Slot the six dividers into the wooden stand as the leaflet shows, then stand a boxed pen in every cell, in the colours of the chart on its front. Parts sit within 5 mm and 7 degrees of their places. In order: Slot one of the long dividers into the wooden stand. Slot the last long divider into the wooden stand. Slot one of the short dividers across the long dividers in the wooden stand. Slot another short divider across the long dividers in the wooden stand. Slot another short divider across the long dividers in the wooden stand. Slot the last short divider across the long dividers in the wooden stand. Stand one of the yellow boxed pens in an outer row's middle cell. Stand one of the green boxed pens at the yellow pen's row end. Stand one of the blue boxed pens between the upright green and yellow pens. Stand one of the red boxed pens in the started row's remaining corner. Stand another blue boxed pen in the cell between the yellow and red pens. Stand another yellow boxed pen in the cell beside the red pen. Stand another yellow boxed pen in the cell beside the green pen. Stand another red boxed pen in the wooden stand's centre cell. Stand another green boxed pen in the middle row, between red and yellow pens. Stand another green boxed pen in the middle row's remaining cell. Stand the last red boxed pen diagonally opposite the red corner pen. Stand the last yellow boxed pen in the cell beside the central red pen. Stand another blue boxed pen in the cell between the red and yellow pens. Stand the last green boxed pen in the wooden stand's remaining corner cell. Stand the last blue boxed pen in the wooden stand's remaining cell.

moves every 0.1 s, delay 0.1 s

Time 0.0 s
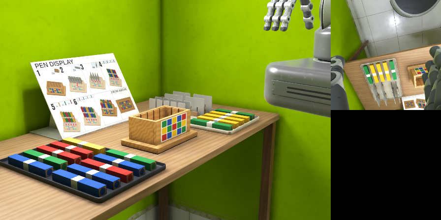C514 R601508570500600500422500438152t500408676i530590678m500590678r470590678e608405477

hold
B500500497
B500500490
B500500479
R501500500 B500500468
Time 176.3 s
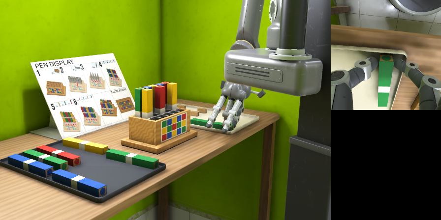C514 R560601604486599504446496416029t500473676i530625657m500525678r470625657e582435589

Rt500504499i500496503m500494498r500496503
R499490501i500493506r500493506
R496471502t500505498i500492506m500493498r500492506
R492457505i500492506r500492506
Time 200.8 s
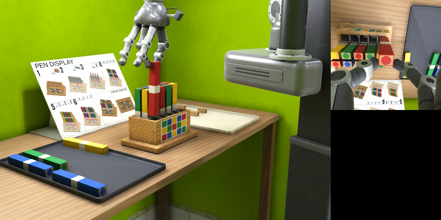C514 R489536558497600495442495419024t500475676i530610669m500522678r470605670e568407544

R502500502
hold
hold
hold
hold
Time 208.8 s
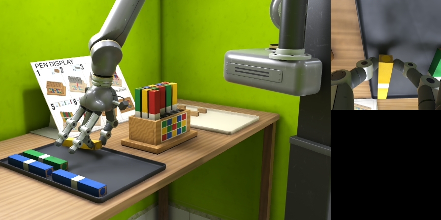C514 R446592537486599505438495422024t500475676i530617664m500523678r470618662e510445547

R492450507500501500500r500493505
R486451511i500500499r500492505
R486453516500500499500i500498501
R492455522499499498500i500495503r500495503
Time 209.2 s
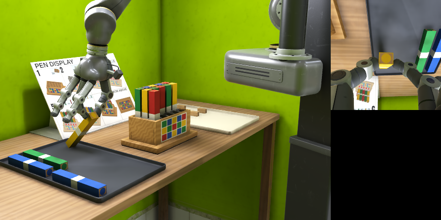C514 R442570541486599506437495422024t500475676i530613666m500523678r470609669e521434550

R506459518498499498500i500493504
R525465509498499497500
R539471498498499496500
R544475490497498496500
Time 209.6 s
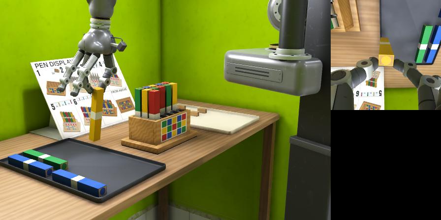C514 R446555547489599503438495422024t500475676i530607670m500522678r470606671e532426553

R546478487497498496500
R547478486497499496500
R547479488497499496500
R548480494497498496500
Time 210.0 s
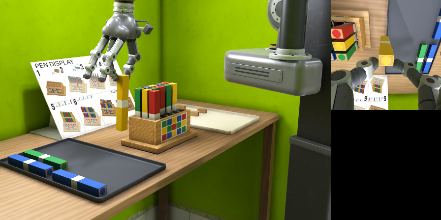C514 R468543542493600499440495420024t500475676i530606670m500523678r470606671e549414548

R548483504498499496500
R547487516498500496500
R543492527
R537497537
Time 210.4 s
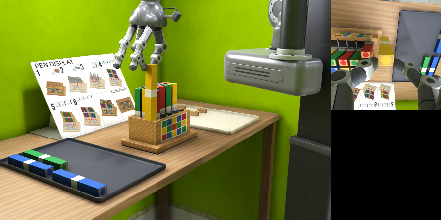C514 R489536545497600496441495419024t500475676i530606670m500523678r470606671e566405538

R532501541
R528502543
R519501540
R505501533
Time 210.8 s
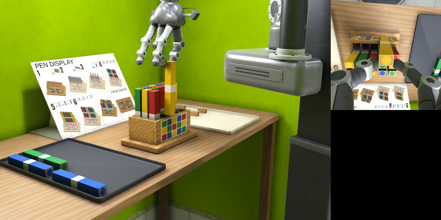C514 R502536563497600495441495419024t500475676i530606670m500522678r470606671e573403534

R496501524e499506523
R492501515e498506518
R494500508
R497500503
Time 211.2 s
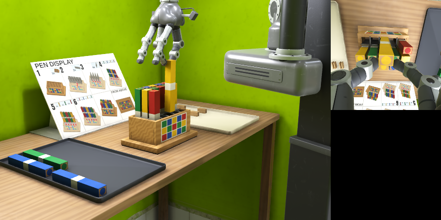C514 R501536573498600495441495419024t500475676i530606670m500523678r470606671e573406543

hold
hold
R500500500
hold
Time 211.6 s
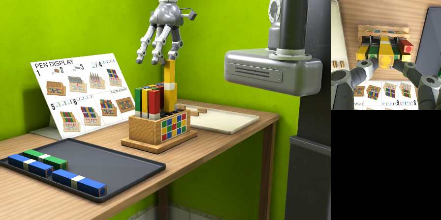C514 R500536573498600496441495419024t500475676i530606670m500523678r470606671e572406544

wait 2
R500503500
R499507501
R497509503
R495509505
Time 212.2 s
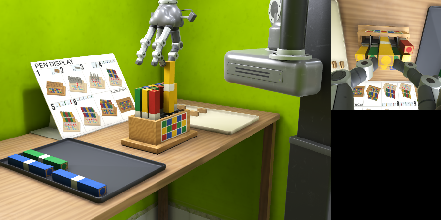C514 R500538573498600496441495419024t500475676i530606670m500523678r470606671e572407545

R497507502
R501505499
R503502498
hold
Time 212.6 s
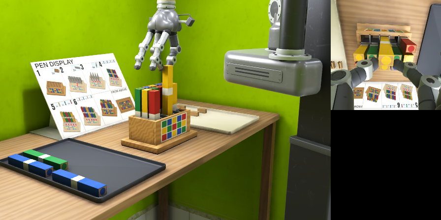C514 R499541574498600496441495419024t500475676i530606670m500523678r470606671e570408549

hold
hold
R499512500
R499525500
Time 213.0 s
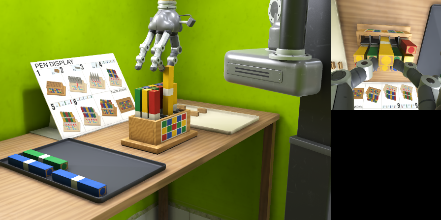C514 R499541574498600496441495419024t500475676i530606670m500523678r470606671e570408548

R499529500
R500526500
R501519499
R500512499
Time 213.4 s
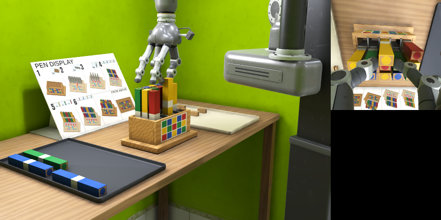C514 R499553574499600495441495419024t500475676i530606670m500523678r470606671e565412557

R500506500
hold
hold
hold
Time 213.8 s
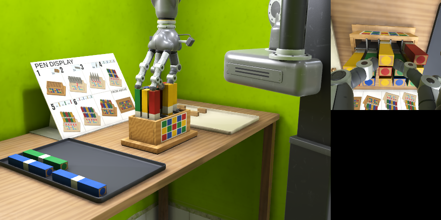C514 R499557574498600496441496419024t500475676i530606670m500523678r470606671e564414559

R500500500500499500500i500499501m500496499
Rt500501500i500499500m500499500
Rt500499500i500500499m500501500
Rt500498500i500501499m500502500
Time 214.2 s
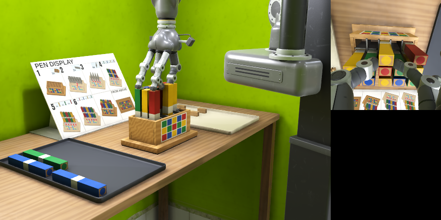C514 R499557574498600496442496419025t500475676i530605671m500523678r470606671e564414559

Rt500496500i500501500m500503500
hold
Rt500497500i500506497r500506496
Ri500511493m500501500r500512492
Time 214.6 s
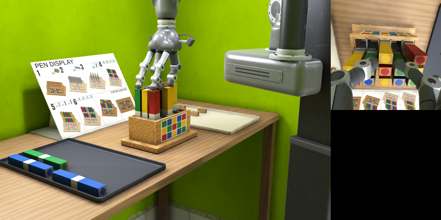C514 R499557574498600496442496419031t500472676i530606670m500526678r470606671e564414559

R500498500i500513491m500501500r500514490
R500487500i500511492r500512491
R499478497i500507494r500508494
R494484481500500501500i500504496
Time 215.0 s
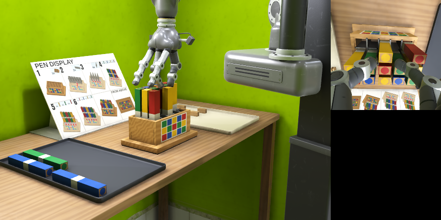C514 R499554574498600496442495419034t500470676i530620661m500527678r470620661e565413557

R487495464501500501500r500502498
R483502454501500501500
R481504449501499502500i500501499
R481507449501499502500
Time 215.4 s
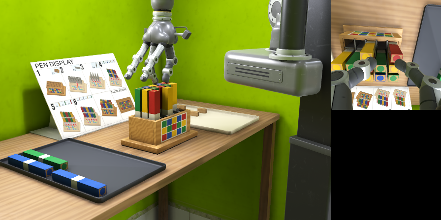C514 R495550563497600497442496419034t500470676i530624657m500527678r470624658e564410550

R482511450501499502500
R481515450
R482517451500499502500
R482519452501499503500
